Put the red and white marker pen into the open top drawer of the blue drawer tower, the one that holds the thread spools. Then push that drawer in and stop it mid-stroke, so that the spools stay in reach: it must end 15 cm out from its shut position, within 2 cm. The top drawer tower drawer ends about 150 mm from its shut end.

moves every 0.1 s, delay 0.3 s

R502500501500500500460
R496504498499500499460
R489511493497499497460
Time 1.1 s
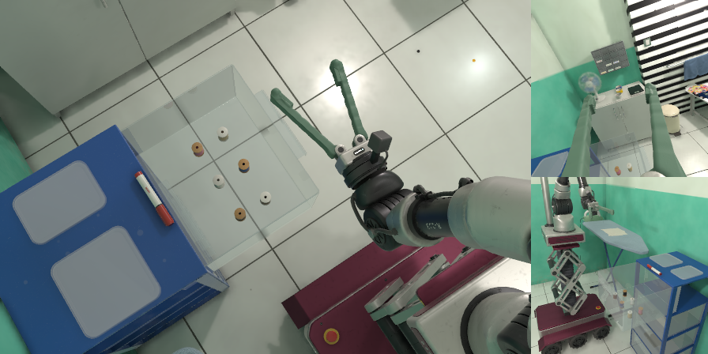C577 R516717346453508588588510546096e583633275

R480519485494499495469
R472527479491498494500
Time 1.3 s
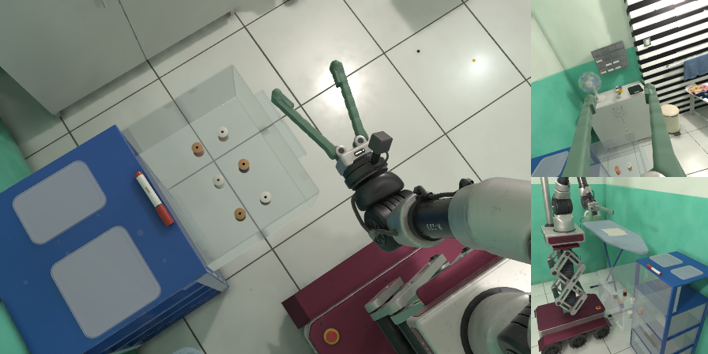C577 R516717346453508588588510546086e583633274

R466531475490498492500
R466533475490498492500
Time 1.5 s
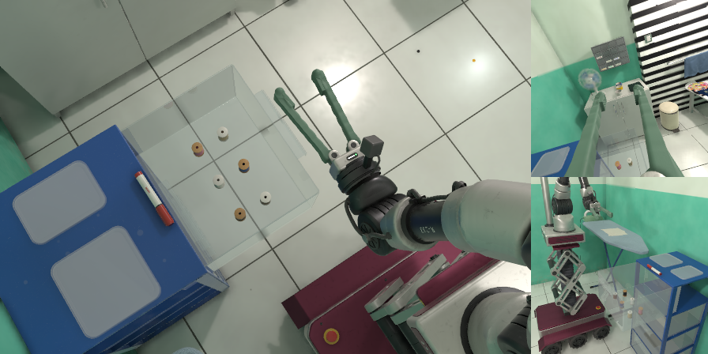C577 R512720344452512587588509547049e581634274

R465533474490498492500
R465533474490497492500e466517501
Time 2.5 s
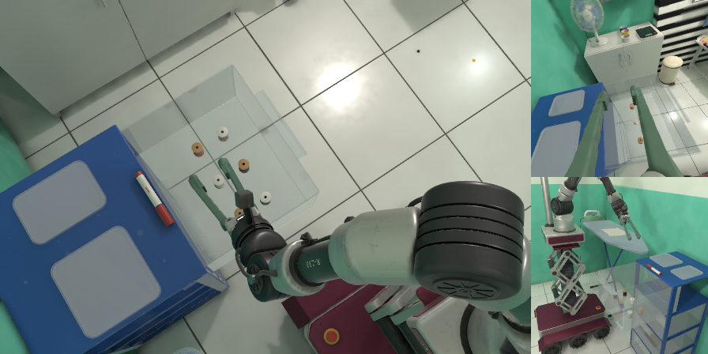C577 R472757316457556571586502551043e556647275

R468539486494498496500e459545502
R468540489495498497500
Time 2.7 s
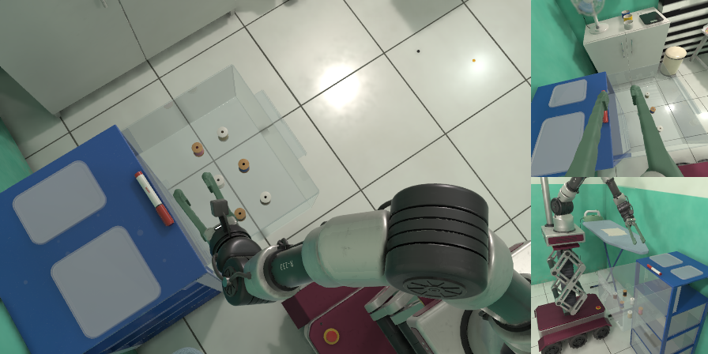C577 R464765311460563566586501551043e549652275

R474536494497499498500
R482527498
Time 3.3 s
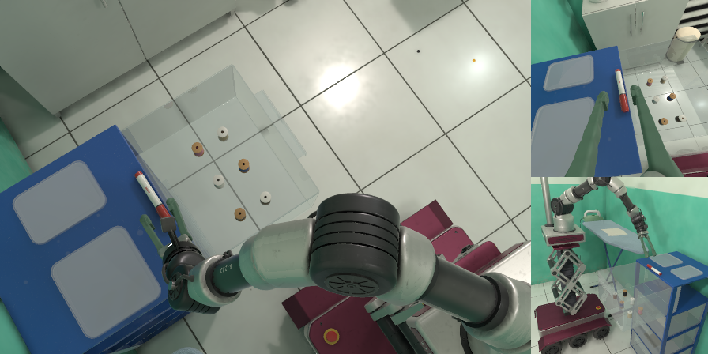C577 R446788305463571560585499553043e531674277

hold
hold
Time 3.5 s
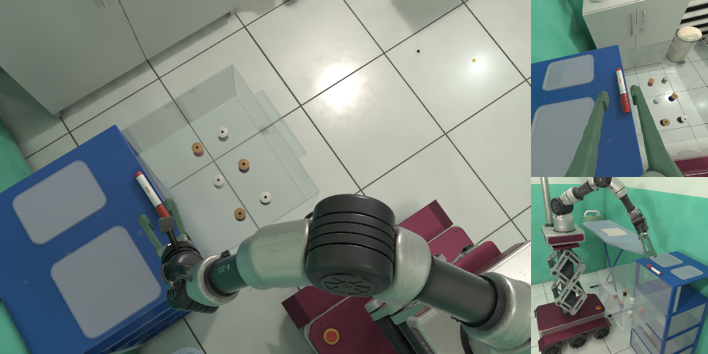C577 R445788305463571560585499553043e530675277

hold
R502498502
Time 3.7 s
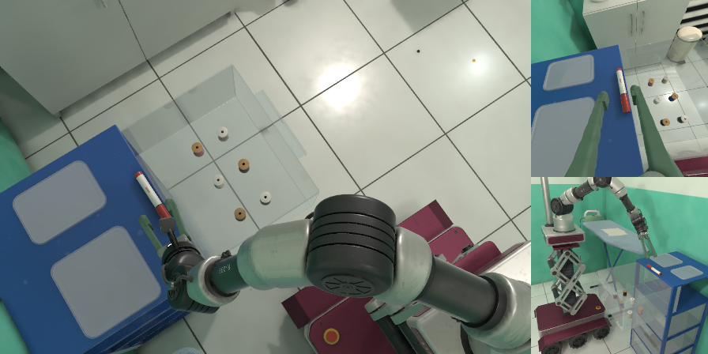C577 R445788305463571560585500553043e530675277

hold
hold
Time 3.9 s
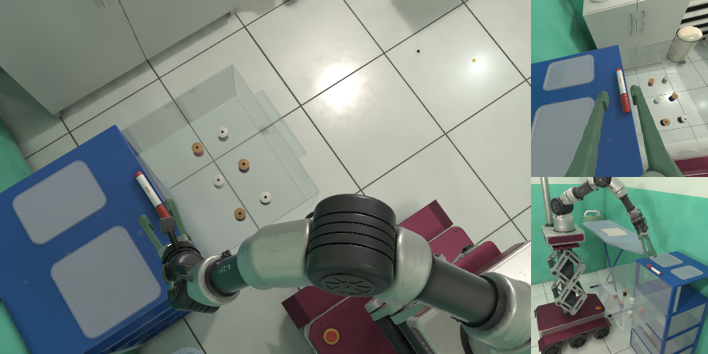C577 R445788305463571560585500553043e530675277

hold
R501506505
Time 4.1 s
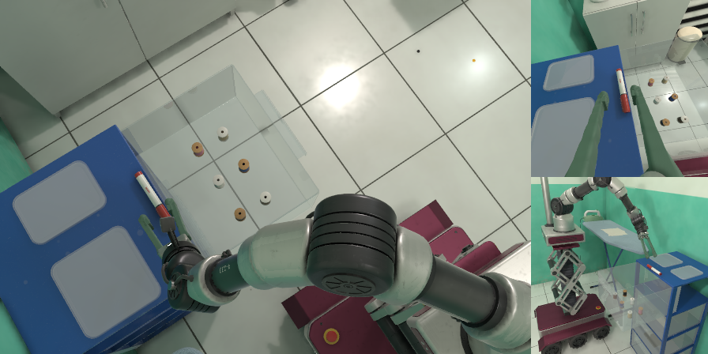C577 R445788305463571560585500553043e530675277

R500513510499500500500
R497522515e485531505
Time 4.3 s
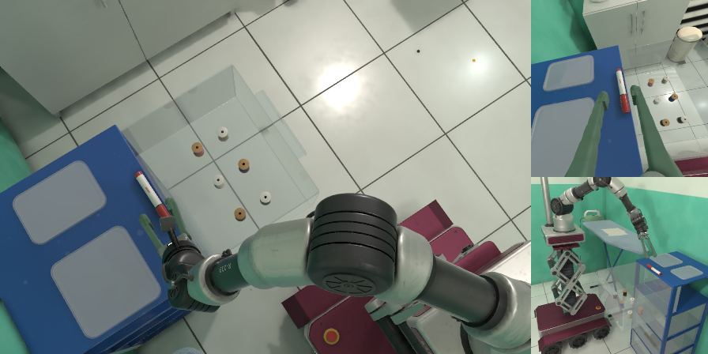C577 R445788305463571560585500553043e530675277

R495526518e484536505
R495525515e484535501
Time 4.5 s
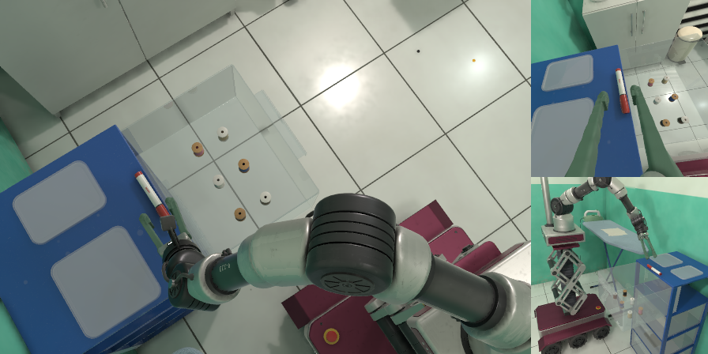C577 R445790306463571559585500553043e530676277

R495519510
R497513508
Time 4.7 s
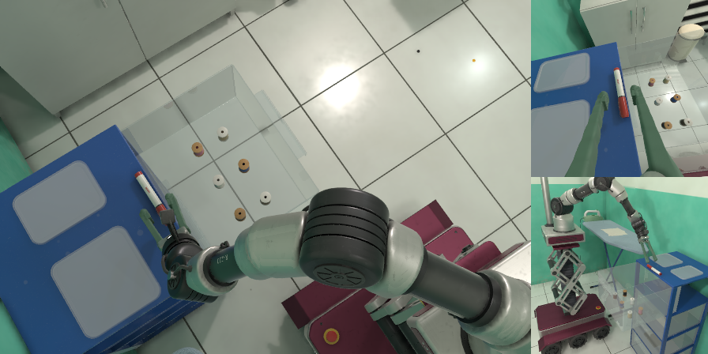C577 R444796310463572559585500553043e529680280

R498509506
R500504504
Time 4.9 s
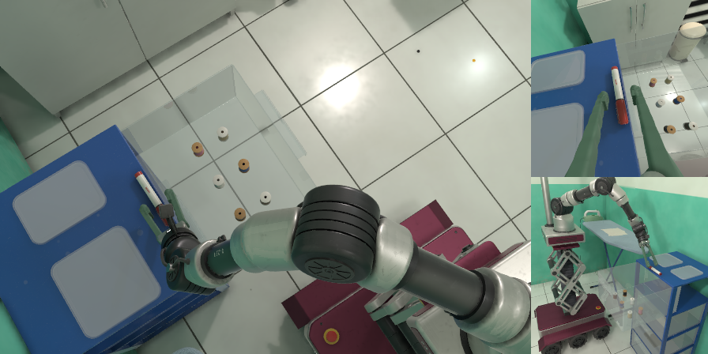C577 R443801313463572559585500553043e527685282

hold
hold
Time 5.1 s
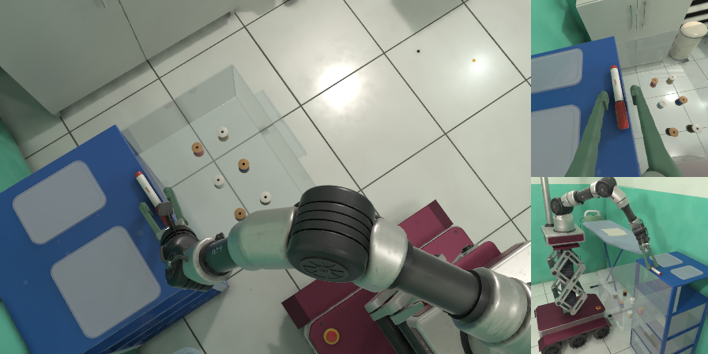C577 R442804314463572559585500553043e525688282

hold
R501499500500500501460
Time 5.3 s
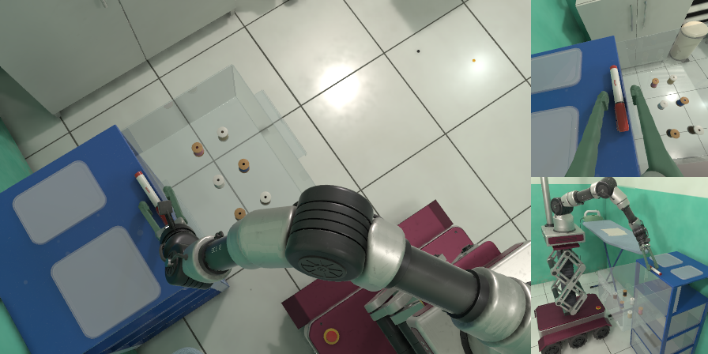C577 R441804315463572559585500553043e525689283

R501499500500500501460
R502499501500500500460
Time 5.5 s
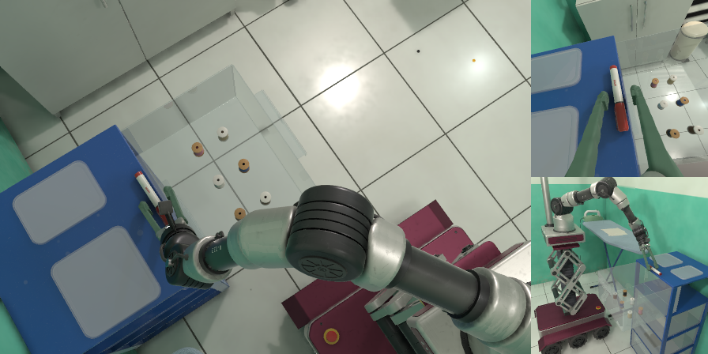C577 R442804315463572559585500553043e525689283

R502499501500500500473
hold
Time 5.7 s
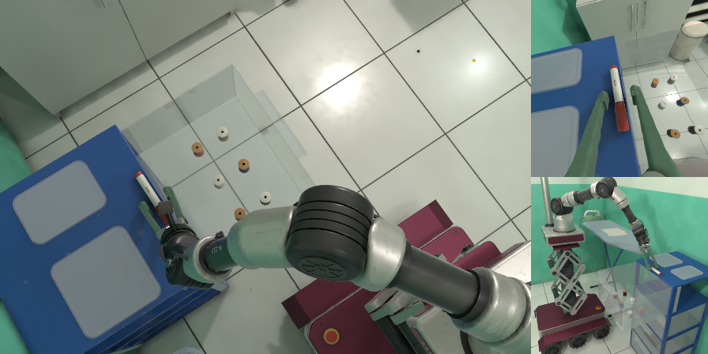C577 R441804314462571559585501553037e525689283

hold
hold
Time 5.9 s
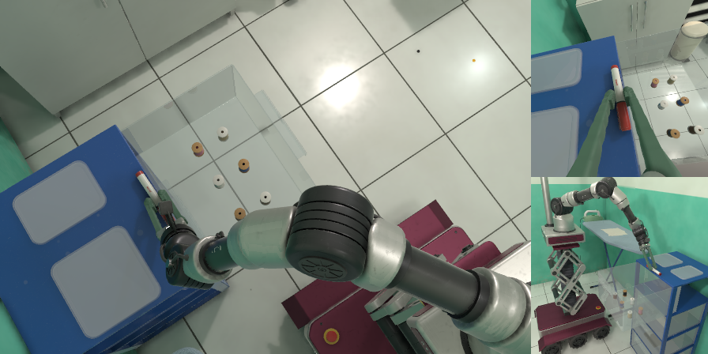C577 R442804315463572559585500553015e525689283

hold
R502490500
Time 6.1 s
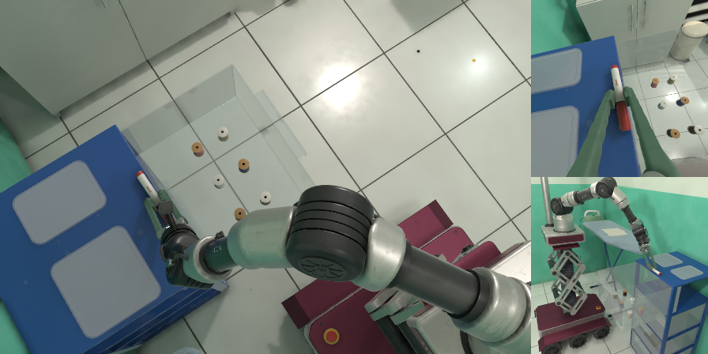C577 R442804314462572559585500553015e525689283

R503480501500498500500
R507478506500493500500
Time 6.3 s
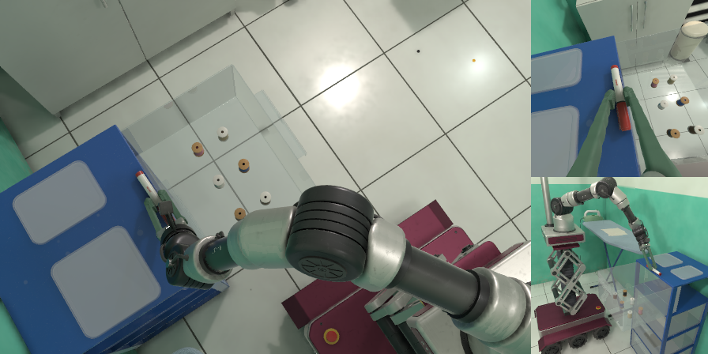C577 R442804314462572559585500553015e525689283

R510482512500488500500e510489511
R512490517500484500500
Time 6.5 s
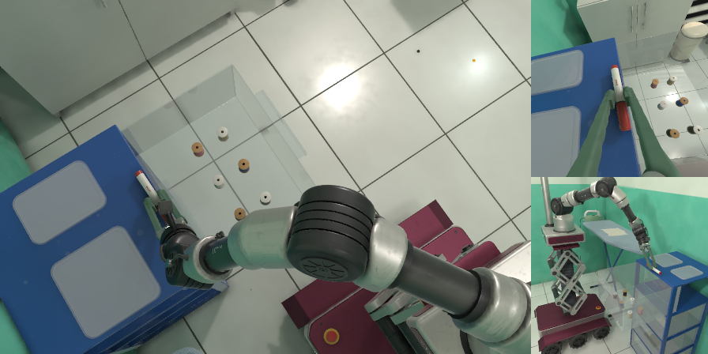C577 R442802314462571559584500554015e526688282

R512497518499483501500
R513500518499482501500
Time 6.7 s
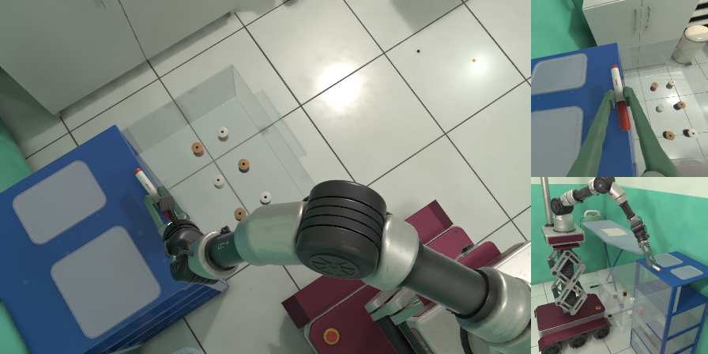C577 R443797316458571556580500559015e528683283

R513500517500483500500
R513501517500483500500
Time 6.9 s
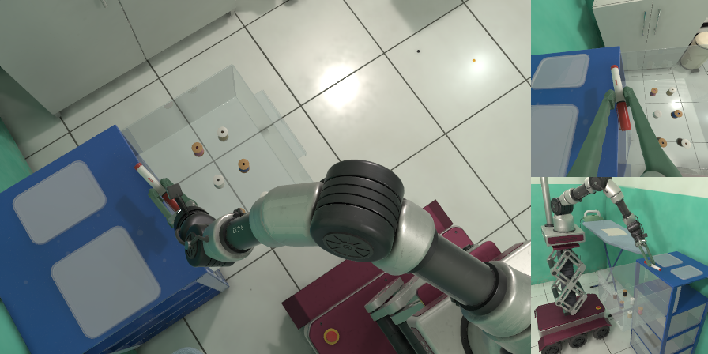C577 R446796319452571551572500569015e533679288

R513501517499482500500
R514501517499482500500e522514535
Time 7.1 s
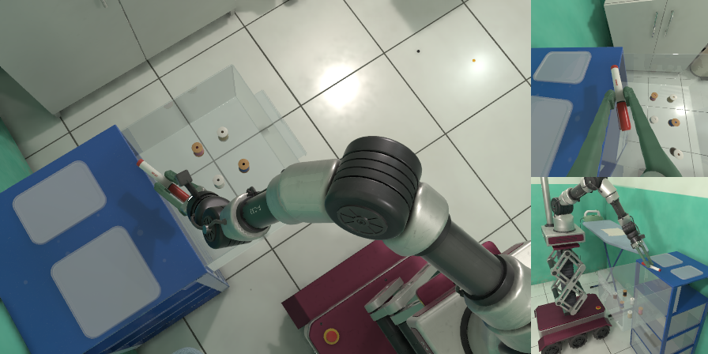C577 R448796323445571544563500578015e538678296

R514500518499482501500e524517535
R513500517499483501500e524519532
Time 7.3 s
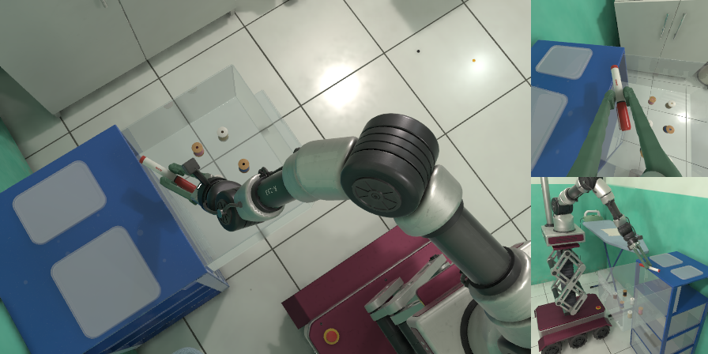C577 R451796326440572536552500586015e544678303

R512500516500484501500e521520527
R510500513500486501500e513516517
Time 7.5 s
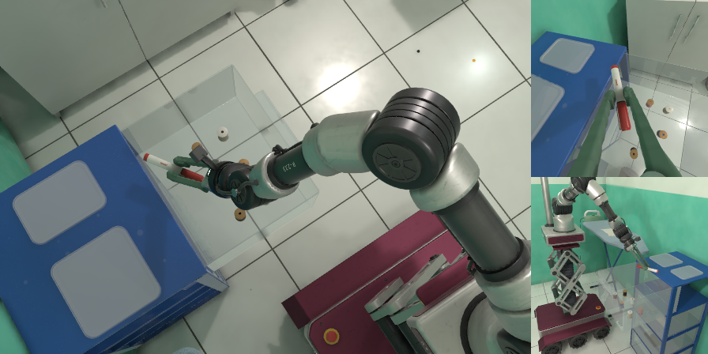C577 R454796330436572528540500592015e552680312

R507500509499490501500e504512508
R504500505e494507500
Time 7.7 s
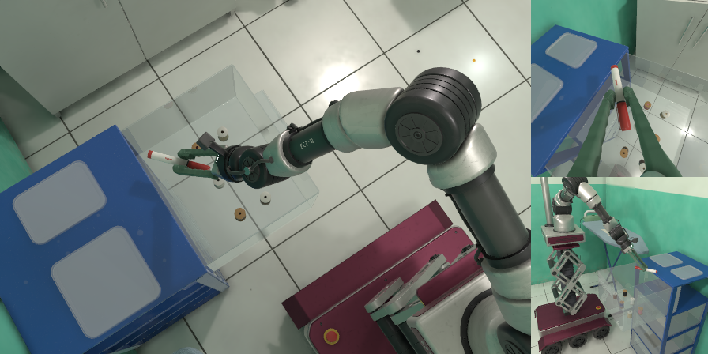C577 R456796333433572520528500596015e560683321

R502500502500499500500
hold
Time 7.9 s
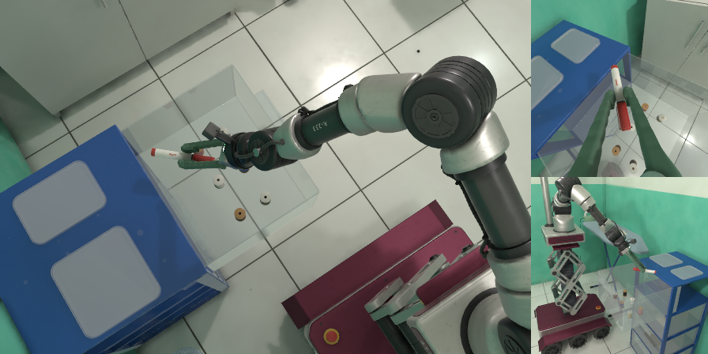C577 R458796336431571513519500598015e567686326

hold
hold
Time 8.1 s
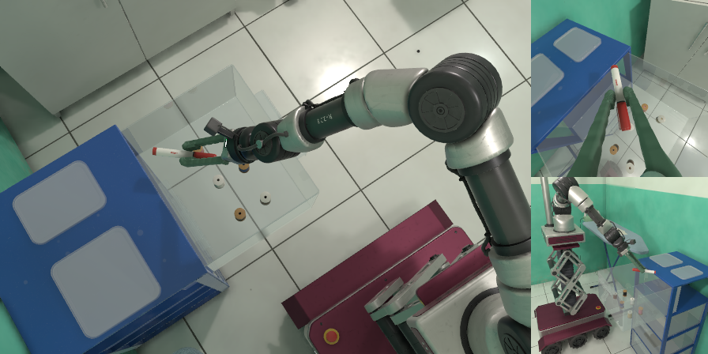C577 R458796337431571511516501599015e570688329

hold
hold
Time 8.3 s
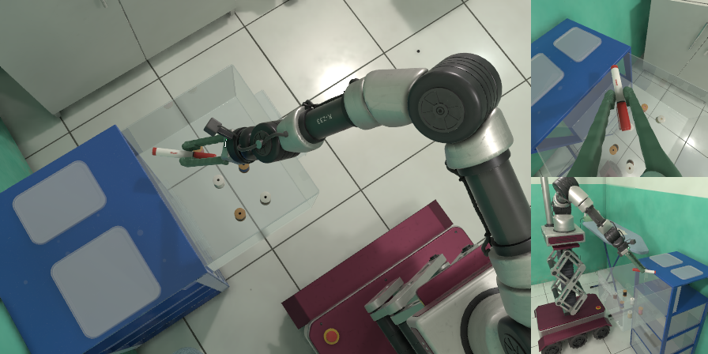C577 R458796336431571511516501599015e570688329

R502500500
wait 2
R501509501
R501521501e484522500
R500533500e485538506
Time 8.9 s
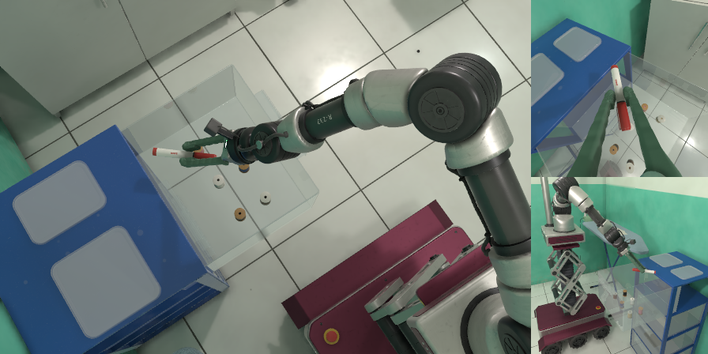C577 R459796336431571511516501599015e570688329

R499541500e486548508
R495545500501500501500e484556506
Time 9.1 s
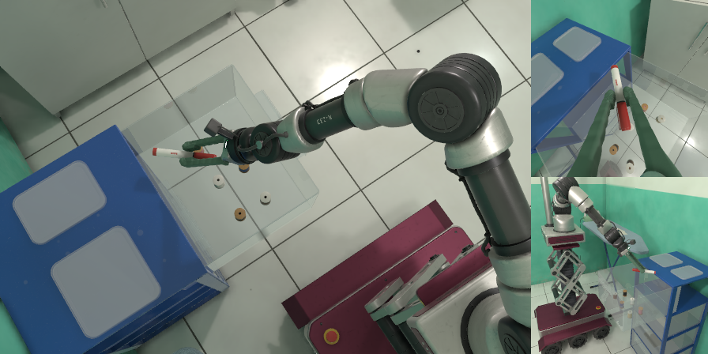C577 R459798336431571511516501599015e570689329

R491547499e484558502
R487545498e480558496
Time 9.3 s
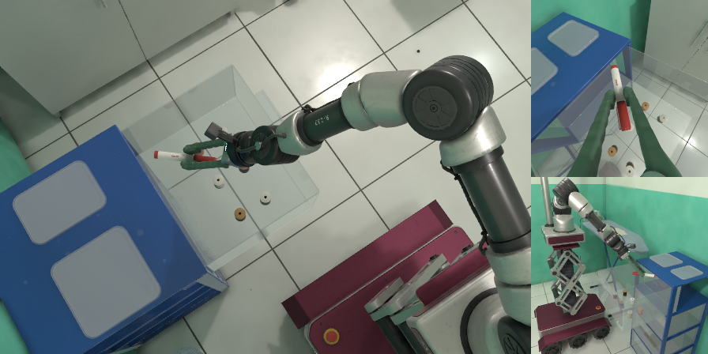C577 R458805336431572511516501599015e570697332

R483543498500500500500
R480542498e470549482
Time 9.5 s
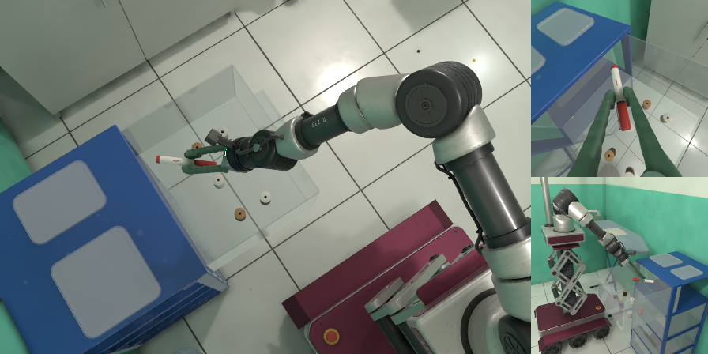C577 R457815336431571511516500599015e570709335

R479543497e469550478
R482542497e470546475
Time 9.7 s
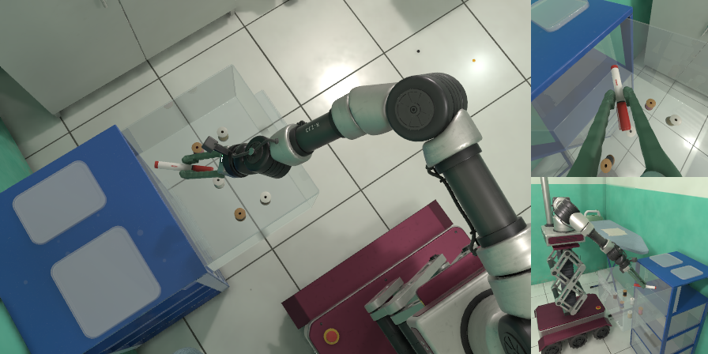C577 R454825336431571511516500599015e568721336

R487539498
R493533499
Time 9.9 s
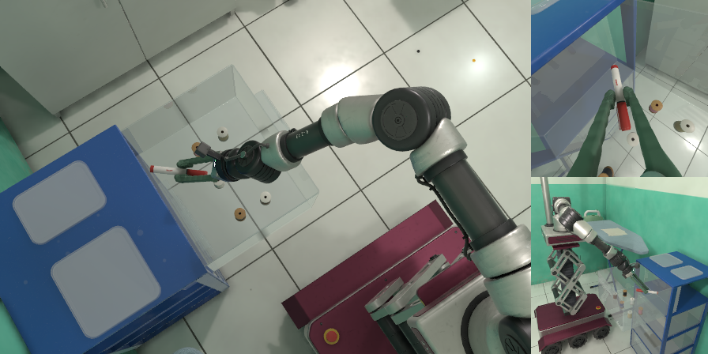C577 R449835336431572511516500599015e564731334

R498524500
R501516500
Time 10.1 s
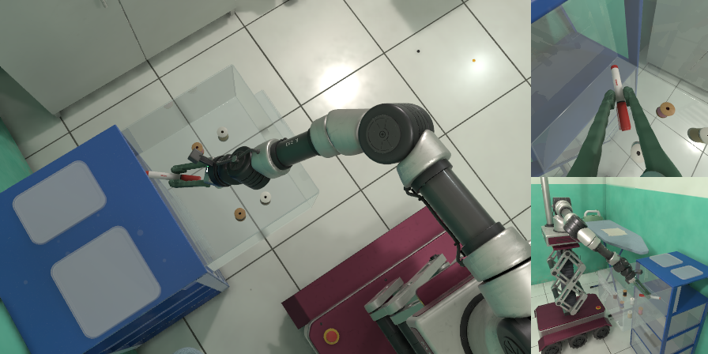C577 R445845335431572511516500599015e560741330

R501512499
R501506500
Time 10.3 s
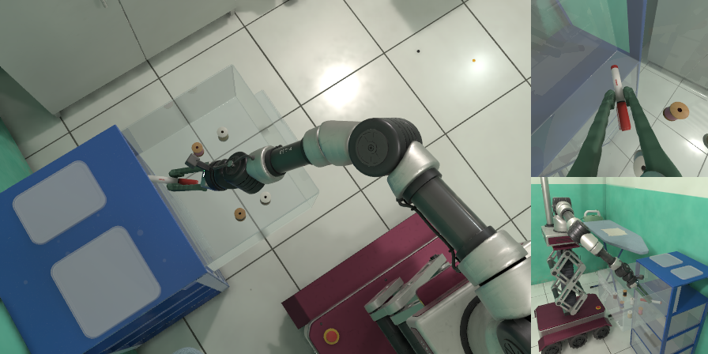C577 R442853335431571511516500599015e557748327

hold
R502501500
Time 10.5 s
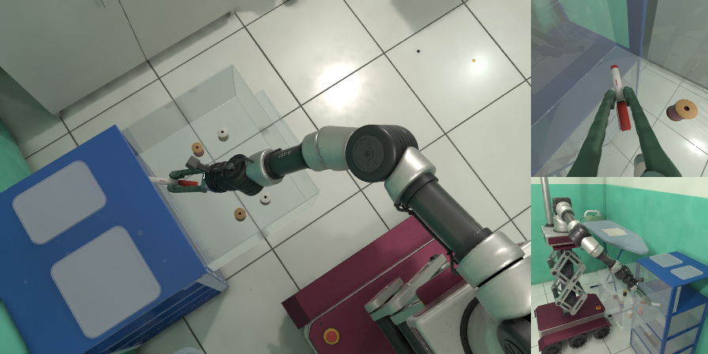C577 R442857335431571511516500599015e557752325

hold
R502501500500500500519
